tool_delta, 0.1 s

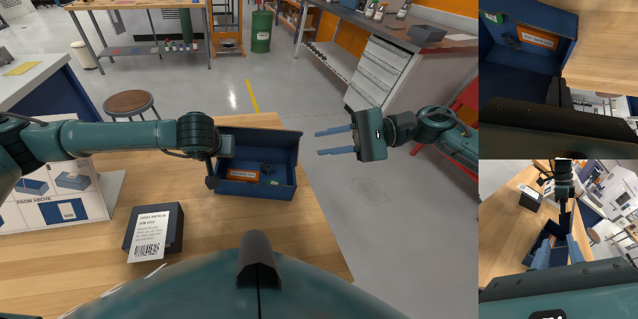R 195 307 340, -94 32 9, -18 -71 68, 32. L -61 381 385, 6 80 60, -100 1 9, 2. Base. Head 4 47. Camera 530, 0 73 68, 100 0 0

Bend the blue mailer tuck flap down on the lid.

R503506501482518516504 L500500500500499500498 B500500500
